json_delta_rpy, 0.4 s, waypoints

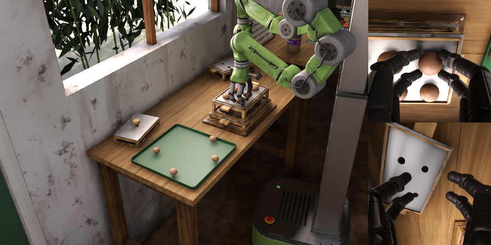R 429 -397 130, 0 0 -100, -96 26 0, 54, tips 18 -35 147, 18 35 147, -18 35 147, -18 -35 147. L 312 104 125, 0 0 -100, 27 96 0, 26, tips 19 21 147, 18 -21 147, -18 -19 146, -18 22 146. Base. Camera -37 1559 960, 33 -78 -54, -93 -36 -5

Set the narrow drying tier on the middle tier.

{"right": {"position": {"x": 1.9, "y": 3.9, "z": -0.8}, "thumb": {"thumb_x": 0.0, "thumb_y": 0.3, "thumb_z": 0.1}, "index": {"index_x": 0.0, "index_y": -0.5, "index_z": -0.2}, "middle": {"middle_x": 0.0, "middle_y": -0.4, "middle_z": -0.2}, "ring": {"ring_x": 0.0, "ring_y": -0.5, "ring_z": -0.1}}, "left": {"position": {"x": 0.9, "y": -0.4, "z": 3.6}, "rotation": {"roll": 0.0, "pitch": -0.1, "yaw": 0.0}, "grip": 0.29, "thumb": {"thumb_x": 0.0, "thumb_y": 5.4, "thumb_z": 0.0}, "index": {"index_x": 0.0, "index_y": -4.6, "index_z": 0.0}, "middle": {"middle_x": 0.0, "middle_y": -6.8, "middle_z": 0.0}, "ring": {"ring_x": 0.0, "ring_y": 4.6, "ring_z": 0.0}}, "base": {"forward": 0.2, "left": 0.0, "turn_left": 0.0}}
